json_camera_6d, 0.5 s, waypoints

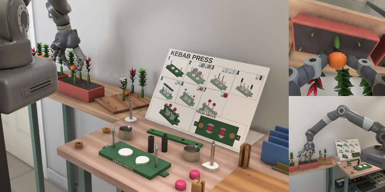R -320 -138 1628, 12 83 55, -86 -18 47, 30, tips 0 -27 176, 30 109 169, 0 26 178, -30 109 168. Camera 583, 1 -94 -34
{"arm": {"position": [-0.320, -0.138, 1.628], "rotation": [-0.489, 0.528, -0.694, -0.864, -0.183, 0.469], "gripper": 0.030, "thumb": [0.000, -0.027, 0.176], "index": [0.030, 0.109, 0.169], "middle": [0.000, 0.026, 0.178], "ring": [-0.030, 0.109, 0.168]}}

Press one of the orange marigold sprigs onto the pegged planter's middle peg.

{"arm": {"position": [-0.320, -0.128, 1.631], "rotation": [-0.487, 0.528, -0.696, -0.865, -0.182, 0.467], "gripper": 0.015, "thumb": [0.000, -0.016, 0.172], "index": [0.030, 0.099, 0.175], "middle": [0.000, 0.008, 0.172], "ring": [-0.030, 0.096, 0.176]}}
